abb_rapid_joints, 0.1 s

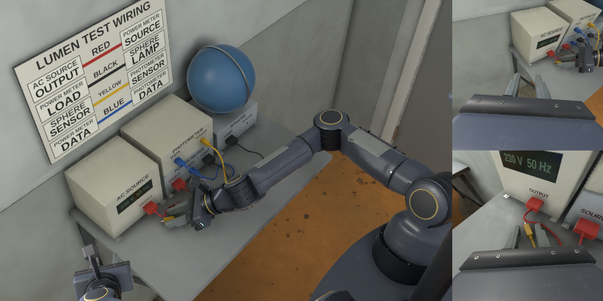R joints 15 94 65 91 34 -47 61, 591 147 19, 64 52 -56, 63 -78 1, 31. L joints 72 31 49 96 22 35 88, 536 384 159, 67 -47 -57, -57 -82 0, 31. Torso joints 526. Base. Camera -38 630 1138, 45 -50 -74, -75 -67 0
T_ROB_R: MoveAbsJ [15.0,94.0,64.8,90.8,34.0,-46.8,60.9], vmax, fine, tool0;
T_ROB_R: g_MoveTo 31.0;
T_ROB_L: MoveAbsJ [72.4,31.0,48.7,95.9,22.4,34.9,87.7], vmax, fine, tool0;
T_ROB_L: g_MoveTo 30.9;
Set_torso [525.5];
Set_base [0.0,0.0,0.0];

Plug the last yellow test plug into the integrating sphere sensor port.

T_ROB_R: MoveAbsJ [15.1,94.3,64.9,90.9,33.3,-46.7,61.2], vmax, fine, tool0;
T_ROB_R: g_MoveTo 0.0;
